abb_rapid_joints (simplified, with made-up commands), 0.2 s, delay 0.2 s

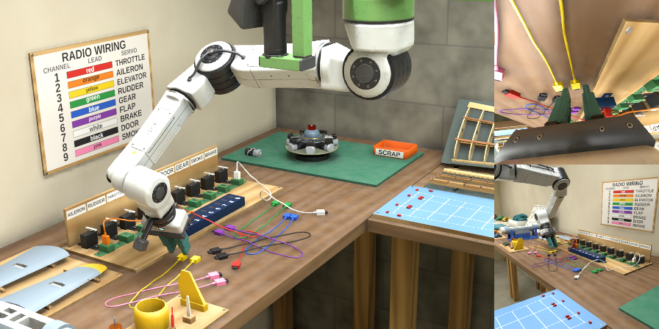R joints -5 90 -129 82 -95 83 -17, 730 198 37, 15 -52 -84, 96 28 0, 25. Torso joints 508. Base. Camera -406 1360 756, 59 -74 -31, -79 -61 -3
MoveAbsJ [-4.5,90.2,-128.7,82.2,-95.2,82.7,-17.5], v10, fine, tool0;
g_MoveTo 24.9;
Set_torso [507.7];
Set_base [0.0,0.0,0.0];

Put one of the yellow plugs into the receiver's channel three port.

MoveAbsJ [-5.7,87.3,-128.9,79.5,-97.8,84.0,-17.7], v60, fine, tool0;
